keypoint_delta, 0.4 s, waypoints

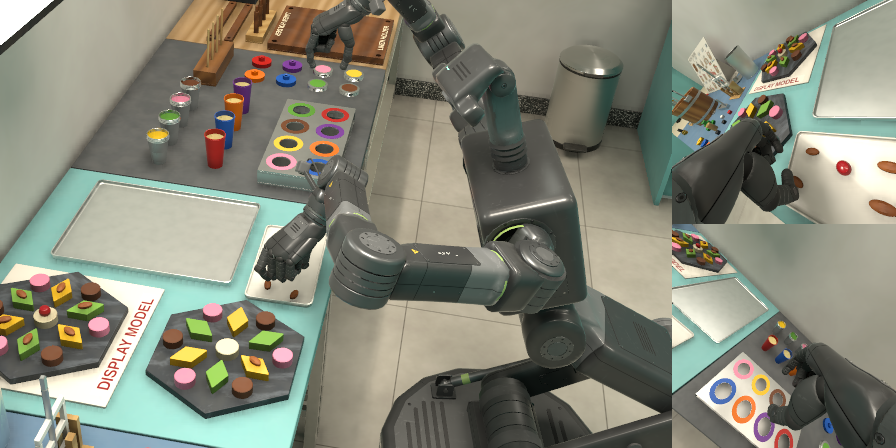R 49 874 1747, 1 100 0, -100 1 -1, 32, tips 15 14 124, 15 79 126, 6 44 74, -10 40 66, -21 39 59. L -16 1089 1291, 0 100 0, 83 0 56, 15, tips 18 -26 106, 17 -68 107, 6 -43 74, -10 -40 66, -21 -39 60. Base. Camera 1139, 4 60 80, 100 -7 0

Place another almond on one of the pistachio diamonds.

R500500500495499500504499500t500500500i500500500m500500500r500500500l499500500 L526504662506499494498500510t500501500m500500500r500500500l500500500 B500500500
